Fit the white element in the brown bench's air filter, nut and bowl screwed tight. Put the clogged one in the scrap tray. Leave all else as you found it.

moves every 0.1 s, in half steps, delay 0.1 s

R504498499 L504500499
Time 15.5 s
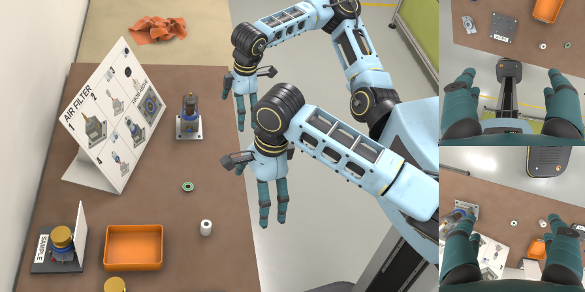C546 R531709484500600500533500405112t519434631i519566631m481566631r481434631e594655527 L534679389500600500467500595112t519566631i519434631m481434631r481566631e599640351

B500498500
B501494499
L503498500 B502488499
B504482499
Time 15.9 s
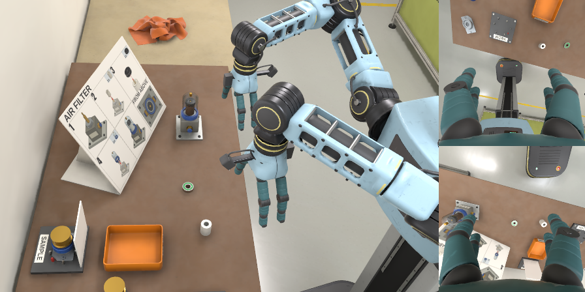C546 R530708486500600500532500405112t519434631i519566631m481566631r481434631e593655529 L533679391500600500468500595112t519566631i519434631m481434631r481566631e598640354

B505476498
B506470497
B506464497
B507460496
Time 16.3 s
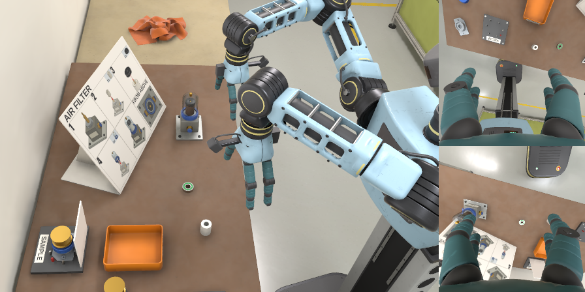C546 R524709498500600500532500405112t519434631i519566631m481566631r481434631e588655541 L526679403500600500468500595112t519566631i519434631m481434631r481566631e591640365

B508456496
B509452496
B510448495
B511445495
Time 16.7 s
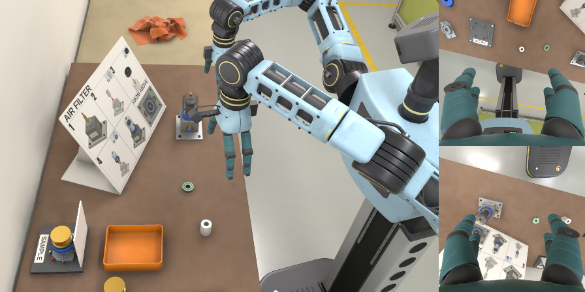C546 R515709518500600500530500405112t519434631i519566631m481566631r481434631e579655560 L516679423500600500469500595112t519566631i519434631m481434631r481566631e580640384

B511442495
B511440495
B511439494
R504498499 B511439494
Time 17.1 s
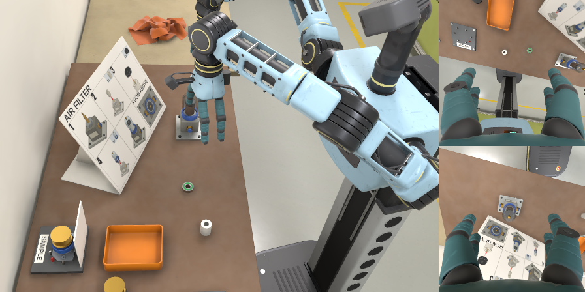C546 R503709543500600500529500404112t519434631i519566631m481566631r481434631e568655584 L503679449500600500471500596112t519566631i519434631m481434631r481566631e567640408

R503498497 B511439495
B511440495
B511441495
B511443495
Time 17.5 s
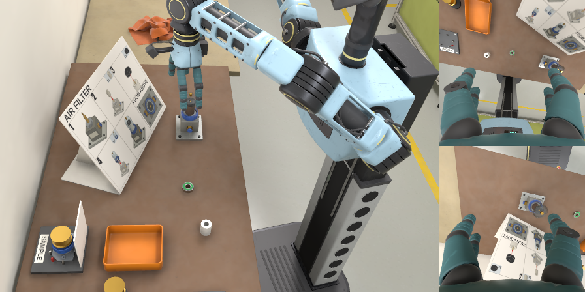C546 R492709569500600500527500404112t519434631i519566631m481566631r481434631e558655608 L491679474500600500473500596112t519566631i519434631m481434631r481566631e554640433

B510445495
B509448495
B509452495
B508457496
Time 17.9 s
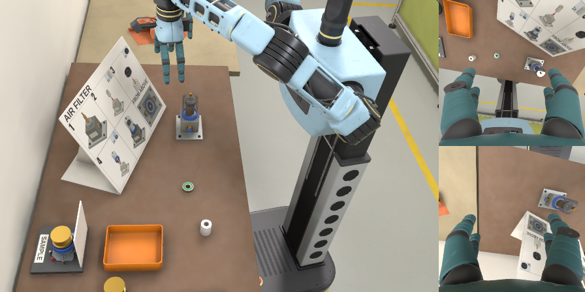C546 R483709592500600500526500403112t519434631i519566631m481566631r481434631e549655630 L480679497500600500474500597112t519566631i519434631m481434631r481566631e542640454

B507461497
B507466497
B506471497
B504477498
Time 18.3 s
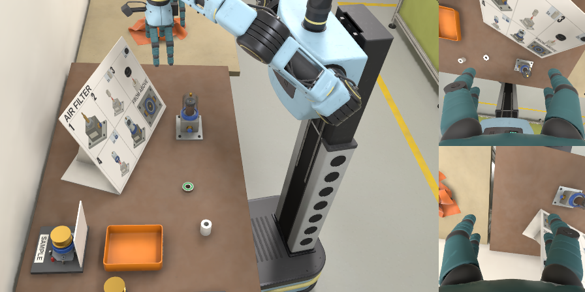C546 R477709607500600500525500403112t519434631i519566631m481566631r481434631e544655644 L473679512500600500475500597112t519566631i519434631m481434631r481566631e535640468

B503483499
B502489499
hold
hold
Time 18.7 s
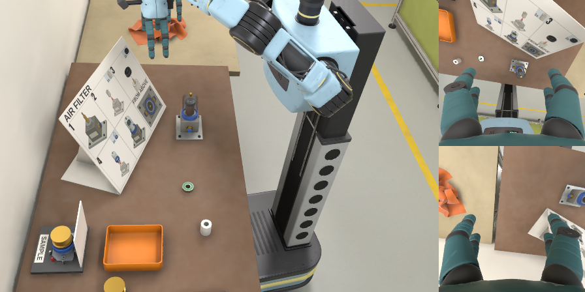C546 R475709612500600500525500403112t519434631i519566631m481566631r481434631e542655649 L471679517500600500475500597112t519566631i519434631m481434631r481566631e533640473

hold
hold
hold
hold
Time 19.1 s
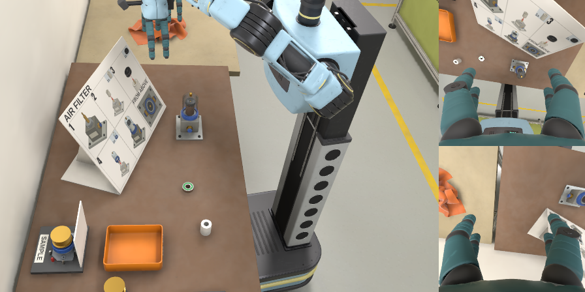C546 R475709611500600500525500403112t519434631i519566631m481566631r481434631e542655649 L471679517500600500475500597112t519566631i519434631m481434631r481566631e533640474

hold
L505500496
hold
hold
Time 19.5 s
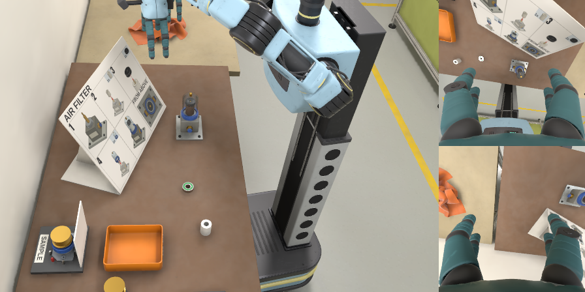C546 R475709611500600500525500403112t519434631i519566631m481566631r481434631e542655649 L471679517500600500475500597112t519566631i519434631m481434631r481566631e533640473

hold
hold
L508504491500498500500t500498501i500503501m500503501r500497501
L516510482500494500500t500493502i500510503m500510503r500490503
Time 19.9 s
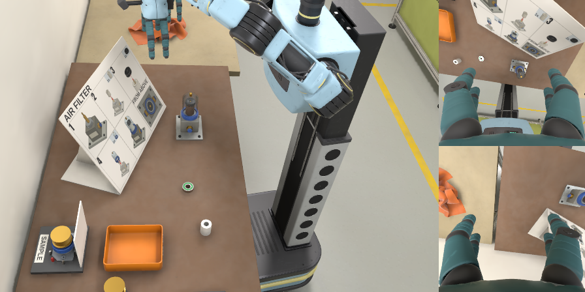C546 R475709612500600500525500403112t519434631i519566631m481566631r481434631e542655649 L471680517500600500475500597112t519566631i519434631m481434631r481566631e533640473

L524520470500488500500t500496501i500506502m500506502r500494502
L534526459500484500500t500489503i500518504m500518504r500482504
L537532454500482500500t500499498i500500498m500500498r500500498
L540534451500480500500t500500498
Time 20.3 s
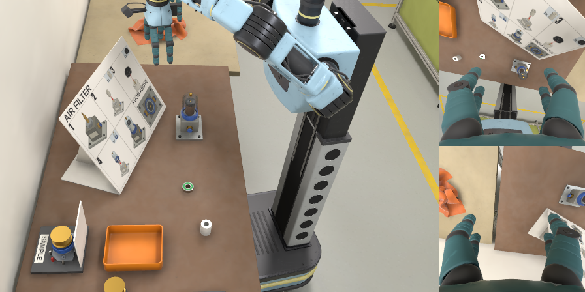C546 R475709611500600500525500403112t519434631i519566631m481566631r481434631e542655649 L474683512500600500469500595097t519558633i519445634m481445634r481555634e535638467

L542534453500480500500t500502498i500495497m500495497r500505497
L542534453502480499500t500497499i500500498m500500498r500500498
L540534451502480499500t500496500i500503499m500503499r500497499
L540534451500480500500t500496500i500504500m500504500r500496500
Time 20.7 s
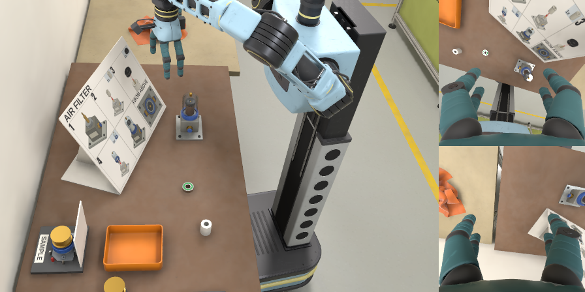C546 R475709611500600500525500403112t519434631i519566631m481566631r481434631e542655649 L481689504500600500457500590097t519556631i519443631m481443631r481557631e540636454

L540534451500480500500t500496500i500505500m500505500r500495500e532492453
L542536450499480498500t500494500i500508501m500508501r500492501e533494455
L540536451500480500500t500496500i500504500m500504500r500496500e533496458
L540536451500480500500t500496501i500506501m500506501r500494501
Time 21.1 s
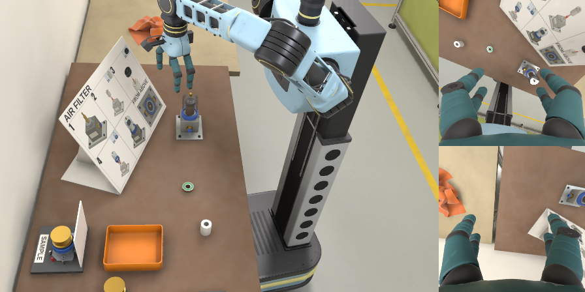C546 R475709611500600500525500403112t519434631i519566631m481566631r481434631e542655649 L487695496499600500448500585085t519551631i519450632m481450632r481550632e546635447

L540534451500480500500t500487500i500519500m500519500r500480500
L540534451500480497500t500496500i500503500m500503500r500497500
L540534451500480497500t500497499i500502499m500502499r500498499
L540534451500480500500t500495500i500506499m500506499r500494499
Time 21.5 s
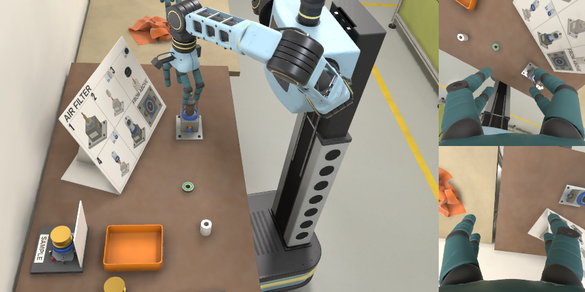C546 R475709611500600500525500403112t519434631i519566631m481566631r481434631e542655649 L493701489500600500438500579071t519544631i519457632m481457632r481542632e551636439

L540534451500480500500t500488499i500517498m500517498r500483498
L540536451500480500500t500497500i500504500m500504500r500496500
L540536451500480500500t500501500i500498500m500498500r500503500e527526452
L539534453499482498500t500502500i500494500m500494500r500506500e524536447
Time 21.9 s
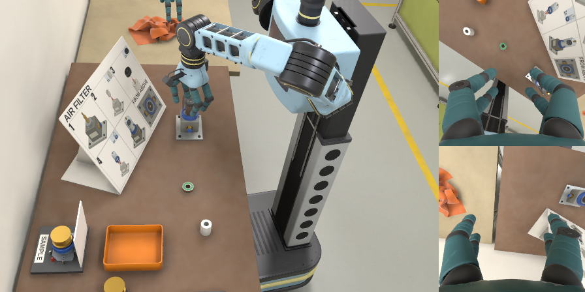C546 R475709611500600500525500403112t519434631i519566631m481566631r481434631e542655649 L499707481499600500430499571057t519538631i519465631m481465631r481535631e557637432

L534530459499484498500
L527522467499488498500
L518514480500492500500
hold
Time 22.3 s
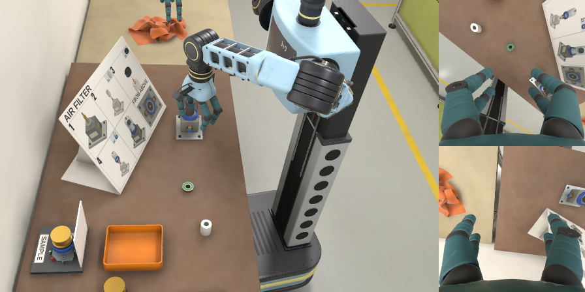C546 R475709611500600500525500403112t519434631i519566631m481566631r481434631e542655649 L503711476500600500425500566060t519538631i519462631m481462631r481538631e560641427

L505502496500498500500
L503500497
hold
hold
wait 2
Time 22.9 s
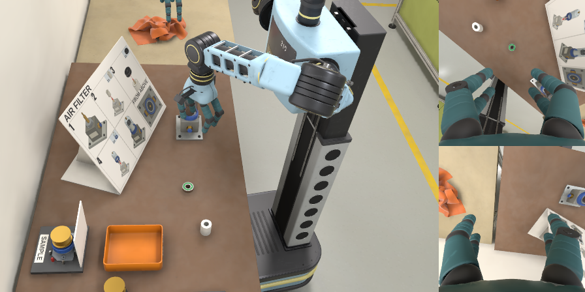C546 R475709611500600500525500403112t519434631i519566631m481566631r481434631e542655649 L504711475500600500424500565060t519538631i519462631m481462631r481538631e561642426

L505498496
hold
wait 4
R504502499497502500500
R506508498494504499500e499518508
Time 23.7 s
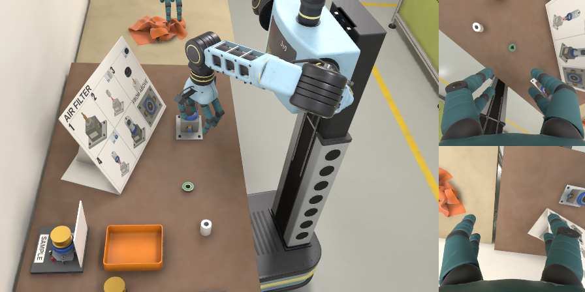C546 R475709611500600500525500403112t519434631i519566631m481566631r481434631e542655649 L504711475500600500424500565060t519538631i519462631m481462631r481538631e561642425

R508518491487508497500e500536516
R510532481479510497500e495562522
R510544466472512494500e489584525
R510554440467510491500e478604523
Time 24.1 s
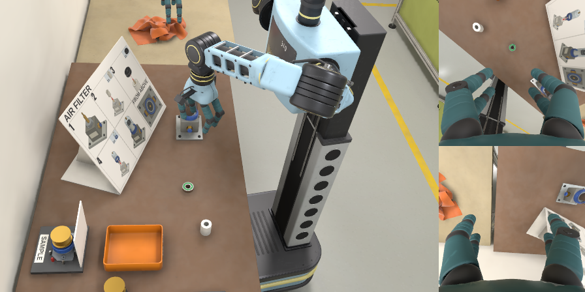C546 R476712610501600492520492402112t519434631i519566631m481566631r481434631e542663652 L504711475500600500424500565060t519538631i519462631m481462631r481538631e561642425

R510556409464506488500e456616513
R510552373465496485500e432626496
R513542339467486485500e406620474 Le498498501
R520528313475476489500e387606451
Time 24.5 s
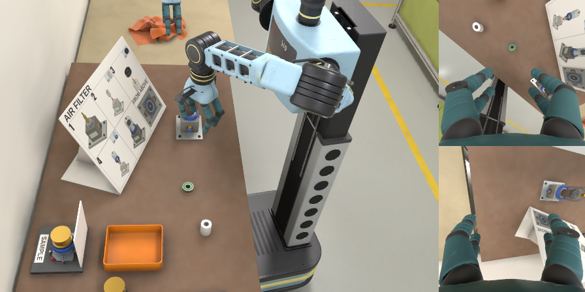C546 R477721595508596473517472405112t519434631i519566631m481566631r481434631e533682653 L504711475500600500424500565060t519538631i519462631m481462631r481538631e561642425

R533508297485466494500e369572426
R547494296497458500500e360538402
R560484308511456507500e362502388
R567482333520456515500e376470384
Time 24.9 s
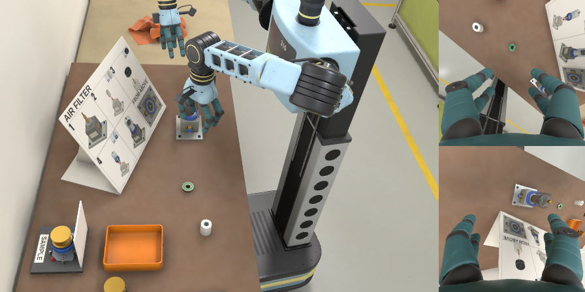C546 R482723564517593468532464412112t519434631i519566631m481566631r481434631e512692640 L504711475500600500424500565060t519538631i519462631m481462631r481538631e561642425

R569484363528460521500e395444385
R563488397532464526500e419430388 Le499502498
R553494426531472529500e440426402
R540498451529478526500e460430416
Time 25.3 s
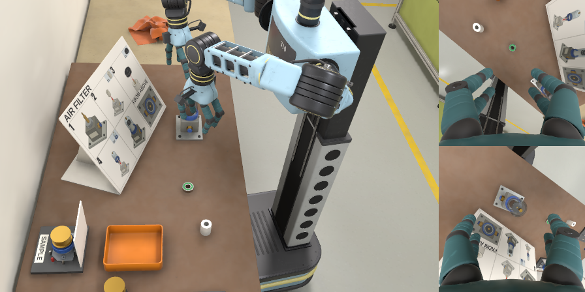C546 R492721542512598486554482418112t519434631i519566631m481566631r481434631e496682621 L504711475500600500424500565060t519538631i519462631m481462631r481538631e561642425

R528500472523484522500e475444438
R517500486516490516500e487460459
hold
R504500499
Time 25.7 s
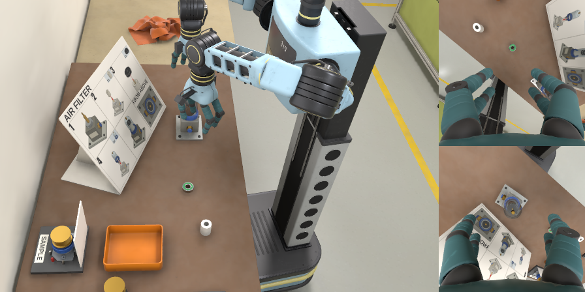C546 R496721537501600500562499421112t519434631i519566631m481566631r481434631e493675613 L504711474500600500424500565060t519538631i519462631m481462631r481538631e561642425

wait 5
R503498500
R504498502
hold
hold
hold
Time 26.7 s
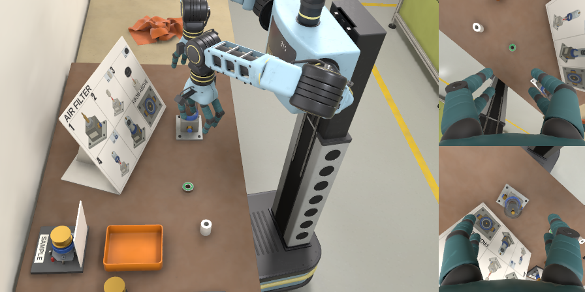C546 R496721537500600500562500422112t519434631i519566631m481566631r481434631e493674613 L504711475500600500424500565060t519538631i519462631m481462631r481538631e561642425

R503506500500504500500t500503501i500496501m500496501r500504501
R503514500500506500500t500508503i500487504m500487504r500513504
R504524499500510500500t500503501i500497501m500496501r500503501
R504528499500510500500t500509502i500486503m500486503r500514503
R504530499500512500500t500500498i500502498m500502498r500498498
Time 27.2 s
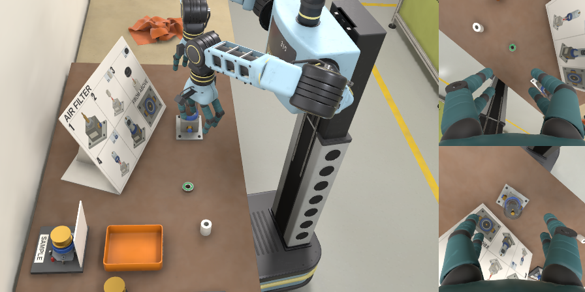C546 R496724537500600500559500420103t519439633i519559633m481559633r481441633e493676613 L504711475500600500424500565060t519538631i519462631m481462631r481538631e561642425

R503530500500512500500t500500498i500502498m500502498r500498498
R503530500500512500500t500499498i500504497m500504497r500496497
R503530500500512500500t500502499i500500498m500500498r500500498
R503530500498512501500t500504500i500498499m500498499r500502499
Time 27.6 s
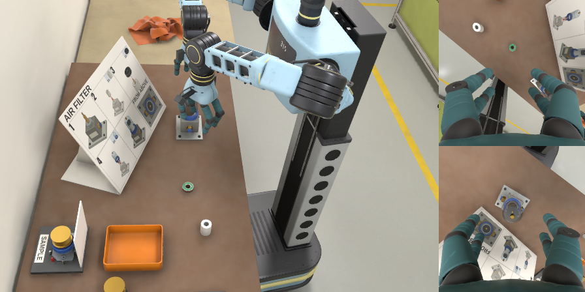C546 R497729537500600500554500416101t519441631i519559632m481559632r481441632e493678613 L504711475500600500424500565060t519538631i519462631m481462631r481538631e561642425

R504532499498510501500t500504500i500496500m500496500r500504500
R503534500500508500500t500504500i500495500m500495500r500504500
R503536500t500504500m500495500r500505500
R503538500500504500500t500504500i500496500m500496500r500504500
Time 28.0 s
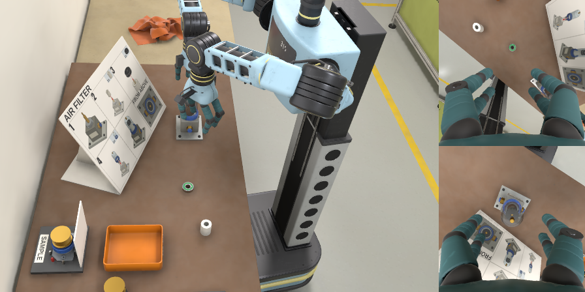C546 R497734537500600500549500413092t519446631i519555631m481554631r481445631e493680613 L504711475500600500424500565060t519538631i519462631m481462631r481538631e561642425

R503540500t500504500i500496500m500495500r500504500
R501540502t500504500i500496500m500495500r500504500
R501540502t500504500i500490500m500495500r500510500
R503540500t500504500i500495500m500495500r500505500
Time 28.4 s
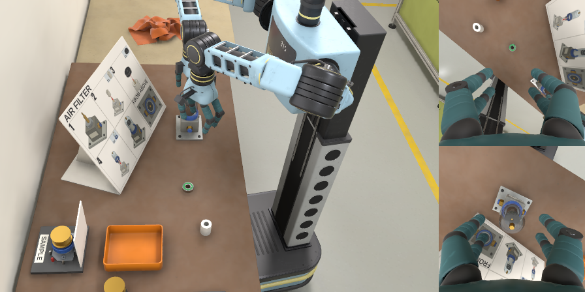C546 R497740537500600500548500412083t519451631i519550631m481549631r481450631e492683613 L504711475500600500424500565060t519538631i519462631m481462631r481538631e561642425

R503540500t500504500i500496500m500495500r500504500
R503536500t500504500i500496500m500495500r500504500
R501532502t500505500i500496500m500495500r500504500
R503526503t500505500i500495500m500495500r500505500
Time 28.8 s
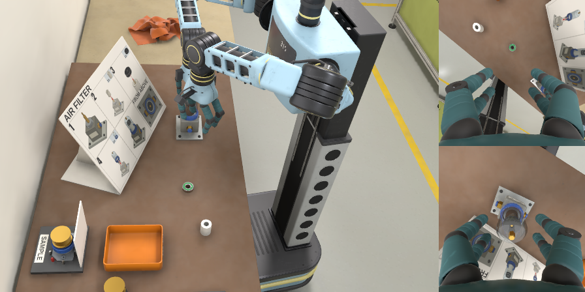C546 R497747537500600500548500412073t519455631i519544631m481544631r481456631e492686613 L504711475500600500424500565060t519538631i519462631m481462631r481538631e561642425

R501524502t500505500i500495500m500495500r500505500
R503520500t500505500i500495500m500495500r500505500
R503518500t500505500i500495500m500495500r500505500
Rt500505500i500495500m500495500r500505500
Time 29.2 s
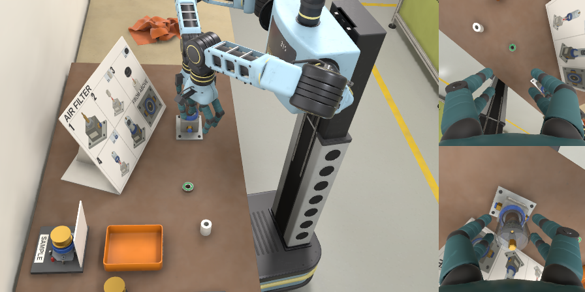C546 R497751537500600500548500412061t519461631i519539631m481539631r481461631e492688612 L504711475500600500424500565060t519538631i519462631m481462631r481538631e561642425

Rt500506499i500490499m500490499r500510499
Rt500514498i500479496m500479496r500521496
Rt500501500i500499500m500501500r500501500
Rt500497501i500505501m500505501r500495501
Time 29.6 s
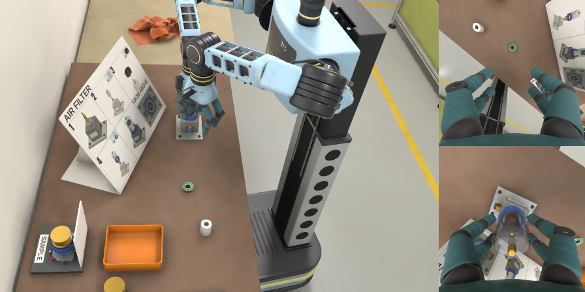C546 R497752537500600500548500412038t519472630i519526630m481526630r481474630e492688612 L504711475500600500424500565060t519538631i519462631m481462631r481538631e561642425

Rt500493501i500510501m500510501r500491501
Ri500506500m500505500
Rt500501500i500499500m500499500r500501500
Rr500502500
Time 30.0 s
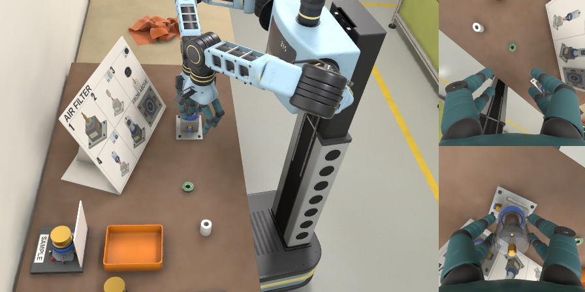C546 R497752537500600500548500412052t519466631i519535631m481535631r481466631e492688612 L504711475500600500424500565060t519538631i519462631m481462631r481538631e561642425

Rt500505500i500495500m500495500r500505500
R501500502500498500500t500504499i500495499m500495499r500505499
Rt500511498i500484497m500484497r500516497
Rt500503499i500495499m500495499r500505499
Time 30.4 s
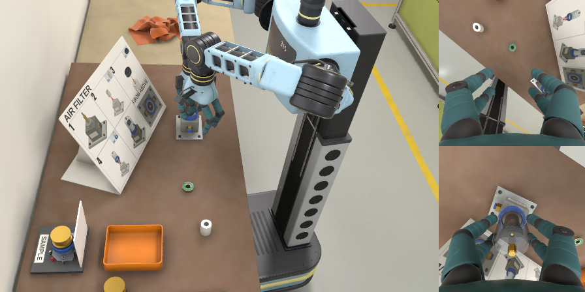C546 R497752537500600500549500413043t519470631i519530631m481530631r481470631e492688612 L504711475500600500424500565060t519538631i519462631m481462631r481538631e561642425

R503500500500498500500t500510498i500486497m500486497r500514497
R501498502500496500500t500516495i500475491m500475491r500525491
R501498502500494500500t500523491i500465484m500464484r500536484
R501498502500494500500
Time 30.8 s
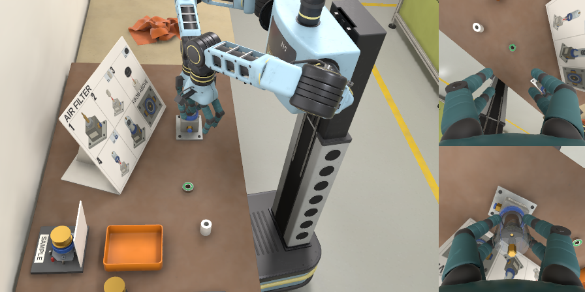C546 R497752537500600500550500414032t519477629i519525630m481525630r481476630e492688612 L504711475500600500424500565060t519538631i519462631m481462631r481538631e561642425

R503498500500482500500t500520492i500466484
R503498500500442500500t499520493e498490501
R503498500500398500500
R503498500500366500500
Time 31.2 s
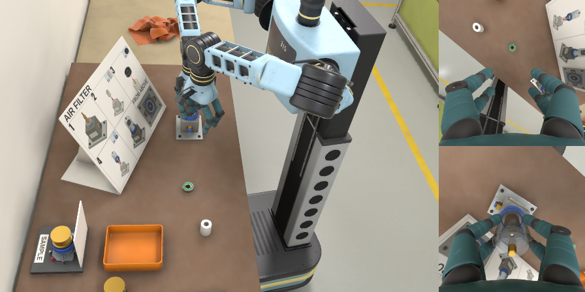C546 R497752537500600500570500428031t519477629i519524630m481524630r481476630e492687612 L504711475500600500424500565060t519538631i519462631m481462631r481538631e561642425

R503498500500350500500
R503498500498344501500
R503498500498342501500e499486498
R503498500498342501500
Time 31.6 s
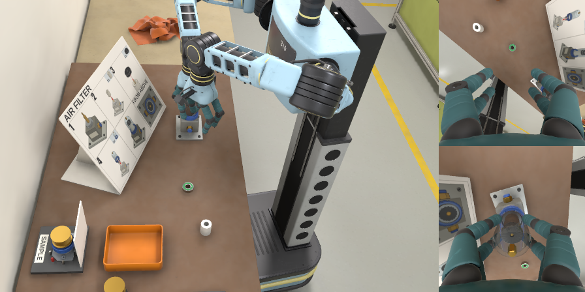C546 R497752537500600500600500503031t519477629i519524630m481524630r481476630e492686612 L504711475500600500424500565060t519538631i519462631m481462631r481538631e561642425

R503498500501342502500
R503498500501342502500
R503498500500342500500
R503498500500342500500
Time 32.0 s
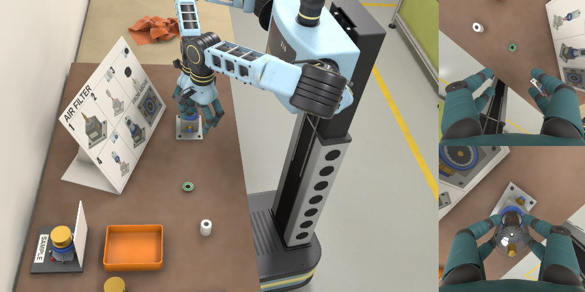C546 R497752537500600500570500571031t519477629i519524630m481524630r481476630e492685612 L504711475500600500424500565060t519538631i519462631m481462631r481538631e561642425

R501498502500344500500e498492501
R503498503498344501500t499519493i500468485m500468485r500532485
R503498503500344500500i500468486m500469486r500531486
R503498503500342500500
